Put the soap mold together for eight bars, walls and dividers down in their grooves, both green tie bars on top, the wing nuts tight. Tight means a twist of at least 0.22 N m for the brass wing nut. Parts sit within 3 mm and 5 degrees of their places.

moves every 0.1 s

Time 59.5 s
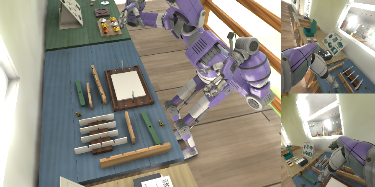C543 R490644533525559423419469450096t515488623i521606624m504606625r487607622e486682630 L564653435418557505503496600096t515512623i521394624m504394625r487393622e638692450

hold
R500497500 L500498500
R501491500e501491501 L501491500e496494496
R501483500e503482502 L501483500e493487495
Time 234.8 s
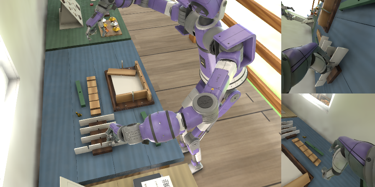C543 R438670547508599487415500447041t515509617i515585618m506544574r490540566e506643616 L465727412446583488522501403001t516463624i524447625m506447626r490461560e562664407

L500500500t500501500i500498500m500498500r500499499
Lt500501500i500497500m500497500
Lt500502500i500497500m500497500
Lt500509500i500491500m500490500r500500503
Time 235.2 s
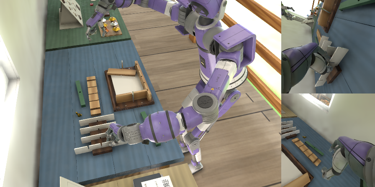C543 R438670547508599487415500447041t515509617i515585618m506544574r490540566e506643616 L465727412446583488522500403006t515465624i524444625m506444625r489460560e562664407

Lt500507500i500491500m500490500r500500504
Lr500500505
hold
hold
Lr501499501
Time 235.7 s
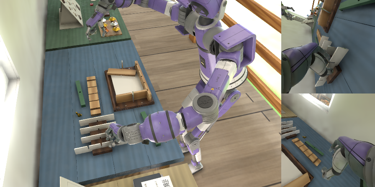C543 R438670547508599487415500447041t515509617i515585618m506544574r490540566e506643616 L465727412446583488522500403022t515472624i524435625m506435626r490460565e562664407

Li500499500
L500499500
hold
hold
L500496500e499494499
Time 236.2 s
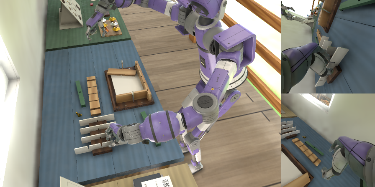C543 R438670547508599487415500447041t515509617i515585618m506544574r490540566e506643616 L465726412446584488522501403022t515472624i524434625m506435626r491459566e562664407

L500490500
L500484500
L500484500
L500486499
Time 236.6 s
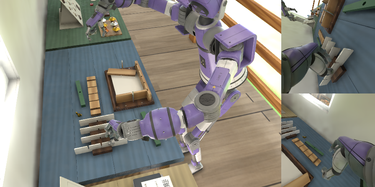C543 R438670547508599487415500447041t515509617i515585618m506544574r490540566e506643616 L465720412446583488522500403022t515472624i524434625m506435626r491459566e563661406

hold
L500498500
hold
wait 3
Rt500498502i501503503m500500505
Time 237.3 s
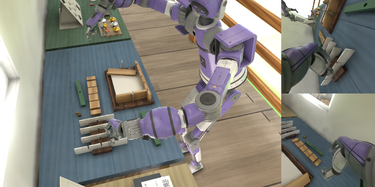C543 R438670547508599487415500447041t515508617i515585618m506544574r490540566e506643616 L465719412446583488522500403022t515472624i524434625m506435626r491459566e563660405

Rt501492505i503510506m499503522
Rt500485506i505514506m499525542
Rt500484504i506515503m500549543
Ri506508502m501557528
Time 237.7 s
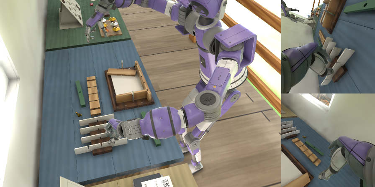C543 R438670547508599487415500447083t515492623i521603624m505577622r490540566e506643616 L465719412446583488522501403022t515472624i524434625m506435626r491459566e563660405

Rt502495500i504504500m501537508
Rt500497500i502501500m501519501
hold
Rm500504500
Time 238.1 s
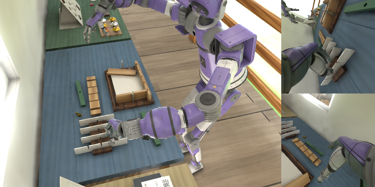C543 R438670547508599487415500447096t515488623i523605625m506606626r490540566e506643616 L465719412446583488522501403022t515472624i524434625m506435626r491459566e563660405

R502503500500498500500t499509502i500494501m500492500
R505508500501493501500t500511502i500488501m500488500
R509513499501488501500t500508501i500488501m500489500
R513518498502484501500t500503500i500497500m500496500
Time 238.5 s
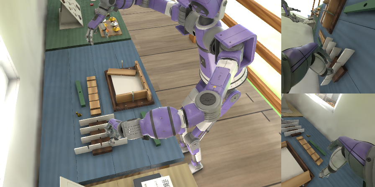C543 R441674547509599489422500437081t515498625i523593626m506595626r490540566e507644617 L465719412446583488522501403022t515472624i524434625m506435626r491459566e563660405

R516522498502482502500t500502500i500498500m500497500
R517524498502481503500t500503500
R517525498502481502500
R517525498502481502500t499500500i500502500
